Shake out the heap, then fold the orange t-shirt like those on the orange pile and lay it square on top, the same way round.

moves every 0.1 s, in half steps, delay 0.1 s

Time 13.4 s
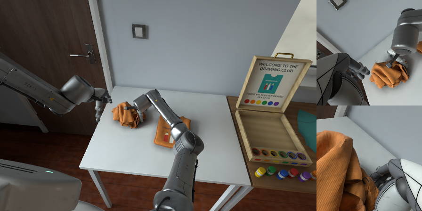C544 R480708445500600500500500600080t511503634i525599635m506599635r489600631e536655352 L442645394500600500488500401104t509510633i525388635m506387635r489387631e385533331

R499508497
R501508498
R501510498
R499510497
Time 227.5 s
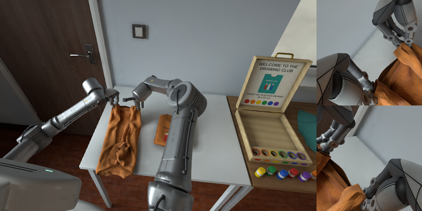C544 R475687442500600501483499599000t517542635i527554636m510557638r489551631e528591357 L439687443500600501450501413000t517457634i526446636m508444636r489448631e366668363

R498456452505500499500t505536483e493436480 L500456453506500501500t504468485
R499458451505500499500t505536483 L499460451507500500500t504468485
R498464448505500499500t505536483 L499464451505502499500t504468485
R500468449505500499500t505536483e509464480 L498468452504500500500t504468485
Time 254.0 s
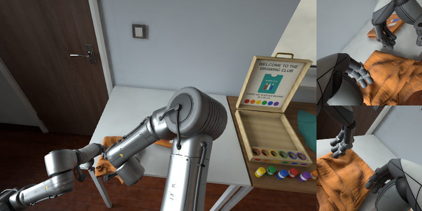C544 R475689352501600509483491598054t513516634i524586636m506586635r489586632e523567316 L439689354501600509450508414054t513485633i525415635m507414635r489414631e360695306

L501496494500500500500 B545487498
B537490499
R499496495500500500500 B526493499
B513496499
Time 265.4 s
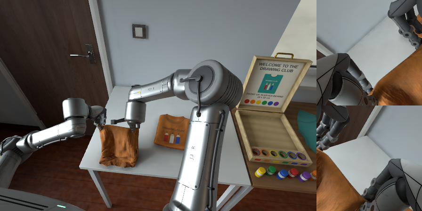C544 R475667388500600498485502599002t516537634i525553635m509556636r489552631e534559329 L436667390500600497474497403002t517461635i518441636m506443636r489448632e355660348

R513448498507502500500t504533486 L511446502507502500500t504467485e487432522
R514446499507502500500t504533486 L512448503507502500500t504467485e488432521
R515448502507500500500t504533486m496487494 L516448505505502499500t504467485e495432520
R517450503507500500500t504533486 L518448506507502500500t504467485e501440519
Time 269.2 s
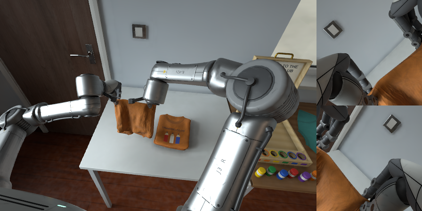C544 R495639401502598519489481598001t516537635i525554636m503555637r489552631e552551314 L457639405502598518470518406002t517460635i518441636m506442636r489448632e369634362

R540482526519502499500t504534485 L543480530520502498500t504467485
R542482527520502498500t504534485 L541482529521502496500t504467485
R543484525518502497500t504533485 L541486529521502496500t504467485
R543488525520502498500t504533485 L543488530520500498500t504467485
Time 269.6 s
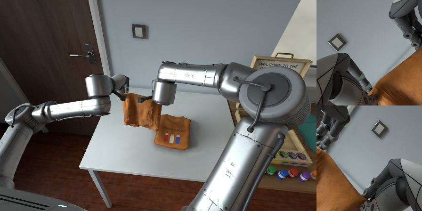C544 R504636408503595531490469595001t516537635i525554636m503555637r489552631e558553312 L466636412504595530469530410002t517460635i518441636m506442636r489448632e376633364

R544492524520502498500t504533485 L547492527520502498500t504467485
R547496523517502498500t504533486 L548496526520502498500t504467485
R548498521515502497500t504533486 L548498526518502497500t504467485
R549500519515502497500t504533486 L550498522515500497500t504467485e541502505
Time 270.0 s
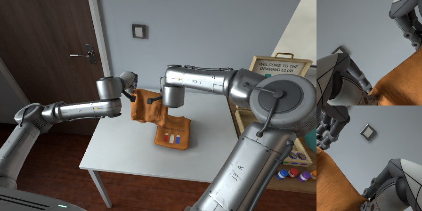C544 R513634414505590543490458590001t516537635i525554636m503555637r489552631e564557311 L475634419505590543468542415002t517460635i518441636m506442636r489448632e383634366

R550500518513500498500t504533486 L549500519513500498500t504467485
R553500517513500498500t504533486 L551500516513502498500t504467485
R552498514513502498500t504533486 L551500516513502498500t504468485
R553500513513502498500t504533486e528524496 L554500515512502495500t504468485
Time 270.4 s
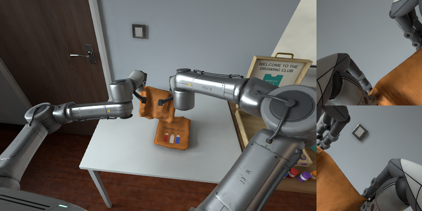C544 R524634419506586551490450586001t516538635i525554636m503555637r489552631e571562310 L486634424506586551468550419002t517460635i518440636m506442636r489448632e391634367

R553500513511502497500t504533486 L554502515512500495500t504468485
R551502512511502497500t504533486 L552502514513500498500t504468485
R552502514513502498500t504533486 L551502516513502498500t504468485
R551502516513500498500t504533486 L550502518513502498500t504468485e543500498
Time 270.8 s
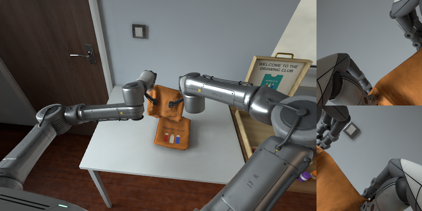C544 R537635422508581558491442581001t516538635i525554636m503555637r489552631e579568307 L499635428508581558468557424002t517459634i518440636m506442636r489448632e404635366

R550502518513500498500t504533486e532544498 L550502518514502496500t504468485e544500496
R546502520514502499500t504533486e535556500 L548504521514500496500t504468485
R544506524515502497500t504533486e536566502 L543506525515500497500t504468485
R531508530515500497500t504533486e542594508 L533508531515502497500t504468486
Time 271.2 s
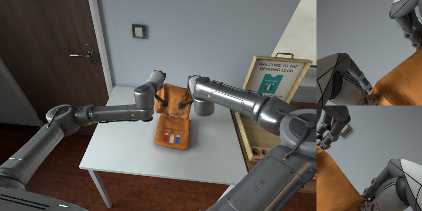C544 R546635426509576564490436577001t516538635i525554636m503555637r489552631e584575306 L508635432509576564469563429002t517459634i518440636m506442636r489448632e411635366

R517510533517500498500t504533486e549632511 L522510534516502496500t504468486
R513514533517500498500t504533486e547662511 L511516537516502496500t504468486
R511520532514500499500t504533486e533670510 L509522533514500496500t504468485
R508520526512500500500t504533486e516656512 L503522527511500497500t504468485
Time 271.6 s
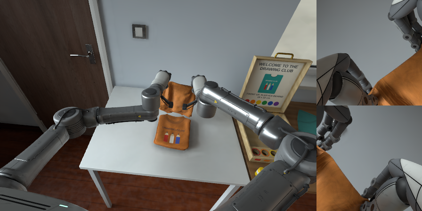C544 R552638435511568573489428569000t516538635i525554636m503555637r489552631e594606307 L515638440511568573469572438002t517459634i518440636m506442636r489448632e417638364

R503518518510500499500t504533486e504624509 L499516518508500498500t504468485
R499510509t504533486e499580506 L497510510t504468485
Rt504533486e497540505 Lt504468485
R497498498t504533485 Lt504468485
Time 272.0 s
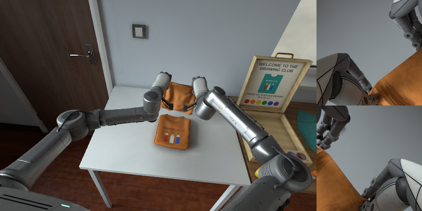C544 R554641438511565575489425566000t516538635i525554636m503555637r489552631e595623308 L516642444512564576470575441002t517459634i518440636m506442636r489448632e418640364

Rt504533485 Lt504468485
Rt504533486 Lt504468485
Rt504533486 Lt504468485
Rt504533486 Lt504468485
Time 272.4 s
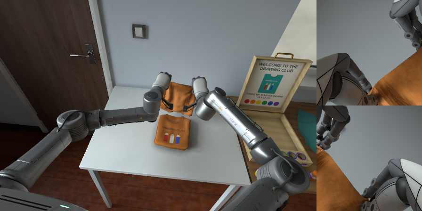C544 R553642438511564576489425565000t516538635i525554636m503555637r489552631e595624308 L515642444512564576470575441002t517459634i518440636m506442636r489448632e418640364

Rt504533486 L494496499t504468485
Rt504533485 Lt504468485
Rt504533485 Lt504468485
Rt504533486 Lt504468485
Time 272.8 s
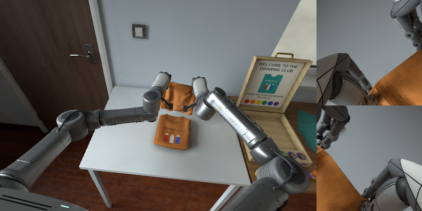C544 R553642438511564576489425565000t516538635i525554636m503555637r489552631e595624308 L515641445512564576470575441002t517459634i518440636m506442636r489448632e417640364

Rt504533486 Lt504468485
Rt504533486 Lt504468485
Rt504533485 Lt504468485
Rt504533485 Lt504468485
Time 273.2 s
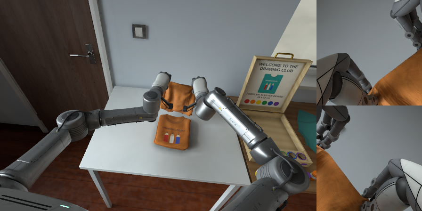C544 R553642438511564576489425565000t516538635i525554636m503555637r489552631e595624308 L515642445512564576470575441002t517459634i518440636m506442636r489448632e417640364

Rt504533486 Lt504468485
Rt504533486 Lt504468485
Rt504533486 Lt504468485
Rt504533485 Lt504468485
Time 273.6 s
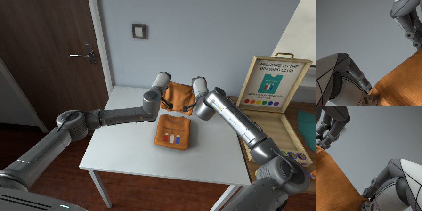C544 R553642438511564576489425565000t516538635i525554636m503555637r489552631e595624308 L515642445512564575470575441002t517459634i518440636m506442636r489448632e417640364

Rt504533485 Lt504468485
Rt504533486 Lt504468485
Rt504533486 Lt504468485
Rt504533486 Lt504468485
Rt504533485 Lt504468485
Rt504533485 Lt504468485
Rt504533486 Lt504468485
Rt504533486 L497498498t504468485
R497502498t504533486 L497504498t504468485
R497508498t504533485e494528506 L497510498t504468485
R497520498t504533485e494554503 L498520496t504468485
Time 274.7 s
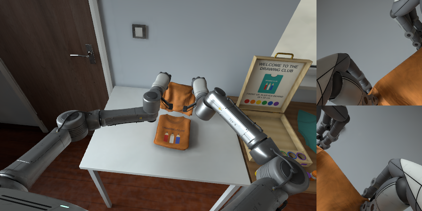C544 R553643438511564576489425565000t516538635i525554636m503555637r489552631e595626308 L515643445512564575470575441002t517459634i518440636m506442636r489448632e417641364

R497528498t504533486e493568500 L498528496t504468485
R498536499501502498500t504533486e488580500 L499538497t504468485
R497540498t504533486e481592501 L497540498t504468486
R495544492t504533485e478596494 L495542492t504468486
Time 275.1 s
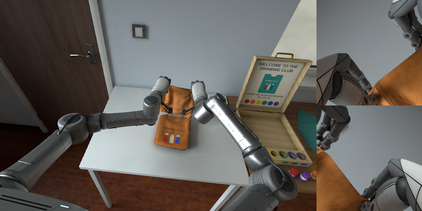C544 R553650439512564575489425566000t516538635i525554636m503555637r489552631e593641307 L515650444512564576470575441002t517459634i518440636m506442636r489448632e417645363

R495544485t504533485e479590488 L494542487t504468485
R494536475t504533486e482584480 L494536475t504468485
R494528466t504533486e486572476 L492528465t504468485
R492516458t504533486e492556470 L492516458t504468485
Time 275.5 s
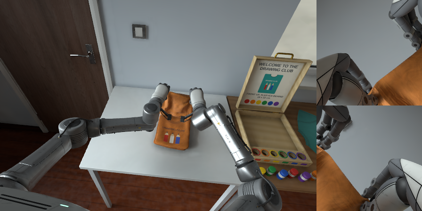C544 R552658435512564576489425566000t516538635i525554636m503555637r489552631e591654304 L515658441512564576470575441002t517459634i518440636m506442636r489448632e416649362

R492510454t504533485e498544468 L490512454t504468485
R491508453t504533485e498540468 L491508453t504468485
R491510453t504533486e496542467 L491510453t504468485
R492512454t504533486e493542468 L492512454t504468485
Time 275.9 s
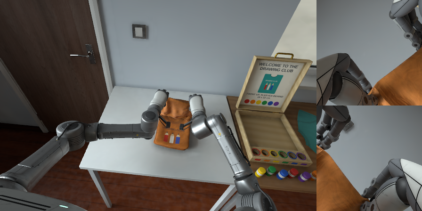C544 R551661425512564576489425565000t516538635i525554636m503555637r489552631e590666295 L513661431512564576470575441002t517459634i518440636m506442636r489448632e412654361

R491516455t504533486e491544467 L491516455t504468485
R493518457t504533486e487544467 L490520457t504468485
R492520458t504533485e485546466 L490520457t504468485
R492522458t504533485e483546467 L492522458t504468485
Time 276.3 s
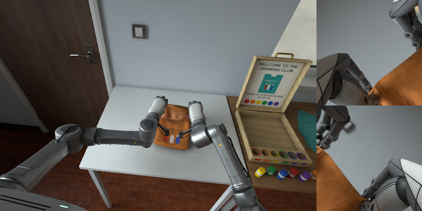C544 R550665416512564576489425565000t516538635i525554636m503555637r489552631e588676288 L512665422512564576470575441002t517459634i518440636m506442636r489448632e410658359

R491526460t504533486e481546466 L491526460t504468485
R492528463t504533486e477546464 L493526461t504468485
R493528464t504533486e475546464 L493530464t504468485
R493530464t504533486e475544464 L492532465t504468485
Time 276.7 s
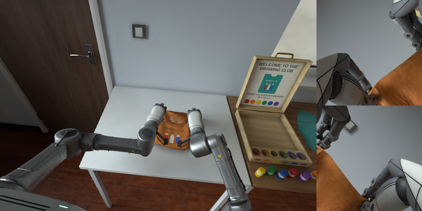C544 R548671408512564576489425565000t516538635i525554636m503555637r489552631e583685280 L510671414512564576470575441002t517459634i518440636m506442636r489448632e408663357

R492534465t504533485e475542464 L493532468t504468485
R493534468t504533485e475538464 L493534468t504468485
R494536471t504533486e474534466 L493536468t504468485
R494536471499500502500t504533486e477530468 L494536471t504468485
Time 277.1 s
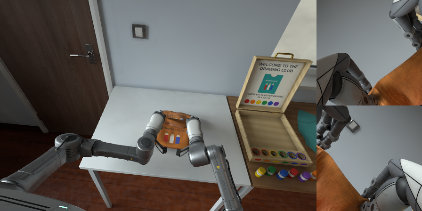C544 R547678402512564576489425565000t516538635i525554636m503555637r489552631e578694272 L509678408512564576470575441002t517459634i518440636m506442636r489448632e407669354

R493538473497500501500t504533486e482524468 L495536474497500501500t504468485
R495538474t504533486e482522471 L494538475t504468485
R495538476496500500500t504533486e482518471 L494538475497500501500t504468485
R494538475t504533485e484518472 L494540475496500500500t504468485
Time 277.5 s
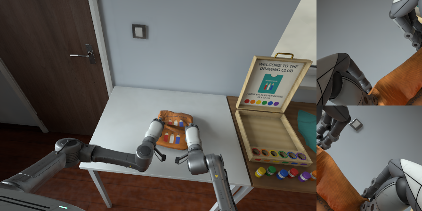C544 R547687397512566574490426567000t516538635i525554636m503555637r489552631e574699265 L509687403512566575470574440002t517459634i518440636m506442636r489448632e406673352

R496538475496500500500t504533485e487514471 L494538475495500501500t504468485
R495536476496500500500t504533486 L495534476t504468485
R496528479495500501500t504533486 L496530479496498500500t504468485
R496522484t504533486 L496524484496498500500t504468485
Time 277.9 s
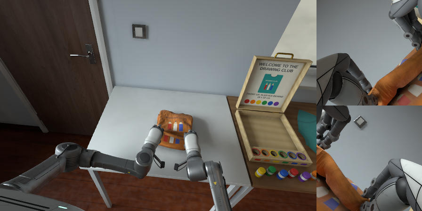C544 R546694392511568572490429569000t516538635i525554636m503555637r489552631e572701259 L508694398511568572469572437002t517459634i518440636m506442636r489448632e406678349

R495516488497500501500t504533486 L495516488497500501500t504468485
R497508494t504533486 L497508494t504468485
R498502496t504533486 Lt504468485
Rt504533485 Lt504468485
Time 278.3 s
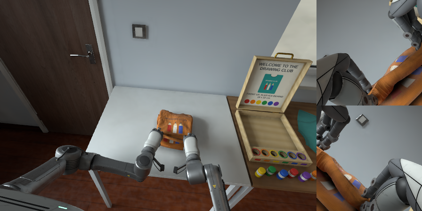C544 R545697391511569571490429570000t516538635i525554636m503555637r489552631e571702258 L508697397511569572469571437002t517459634i518440636m506442636r489448632e406679348

Rt504533485 Lt504468485
R499498497t504533486 Lt504468485
Rt504533486 L497498498t504468485
Rt504533486 Lt504468485
Rt504533485 Lt504468485
R499502495498500499500t504533485 L499502495497500501500t504468485
R497510489496500500500t504533486 L497508489496500500500t504468485
R495514485496500500500t504533486 L495512485496500500500t504468485e499504497
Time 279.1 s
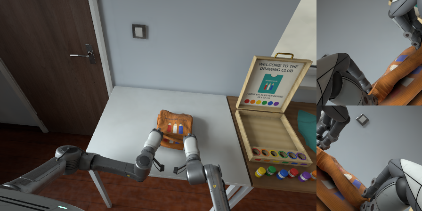C544 R546698390511570570490430571001t516538635i525554636m503555637r489552631e572701257 L508698396511570570469570435002t517459634i518440636m506442636r489448632e406680347

R495516485496498500500t504533485 L495514485495500501500t504468485e499504497
R495516488496498500500t504532485 L495510488t504468485e499504497
Rt504532485 Lt504468485e501504498
Rt504532486 L498504499498500499500t504468485
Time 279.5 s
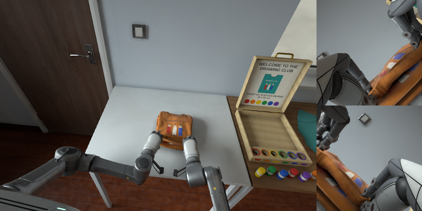C544 R545699388511571570490431572000t517538634i525555636m503555637r489552631e572701255 L507700393511572569468568434002t517459634i518440636m506442636r489448632e405680347

R498508499497500501500t504532486 Lt504468485
Rt504532486 Lt504468485
Rt504532486 Lt504468485
R499508502t503527489i496484493m502491495r500504501 L499500502t503474488i504519492m500507496r500496500
R498510503496500500500t499504498i500506501m503510501r500516503 L498498503497498501500t499498498i506500499m501492500r499480503
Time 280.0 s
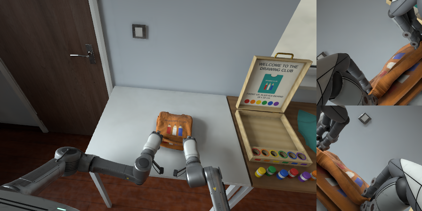C544 R545699388511571569490432572001t517538634i525555636m503555637r489552631e572701255 L507700393511572568469568434002t517459634i518440636m506442636r489448632e405680347

R499508502495500501500t495475501i502533502m501535502r499535503 L498496503t495529501i505475501m501472501r500461501
R498504499495500501500t494463500i501539499m502543500r500543499 L498494499t494537500i502464499m501468500r500461499
R498500496495500501500t493458500i499536497m501532497 L499494495496500500500t493542499i501464498m500474499r501476497
R496502491491500499500t493456498m501515497 L496500491490500501500t494541496i501481497m500484498r500489498
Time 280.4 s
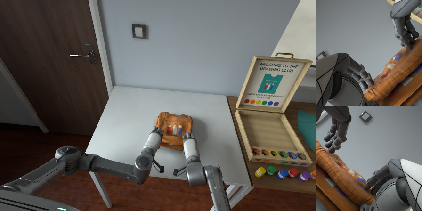C544 R545699388510573567491433574042t516533633i525589638m506592638r488591633e573701256 L507699394510573568469567433043t515472634i524412637m507413637r489408633e406680347

R497504489488500500500t493454496i500506499e520484509 L497504489489500503500t494540495i500494499m500491499r500494499
R499506490486500501500t493455494i501500500m500501500e528476512 L496504491489500503500t495537494
R499496495487500502500t498490498i501498500e530472516 L498496492490500501500t499504500i500501501
R496490491489500503500t502512503e528472516 L497490489488500500500t502487503
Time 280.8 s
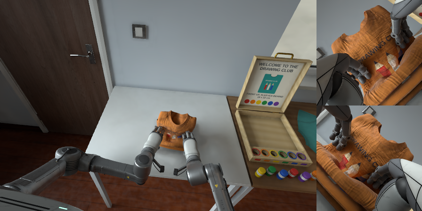C544 R545700386509580560491441580099t508484629i525600635m506600636r489600631e578696258 L507699392509579561468560427097t508514629i525400635m507401635r489400631e406680347

R494490490490500501500t502517505e528472516 L495492488487500502500t502484504
R496494491488500500500t502512503e528470516 L497494489489500503500t501490502
R498494492488500500500e525472517 L498494492490500501500
R498490492489500503500 L498490492488500500500
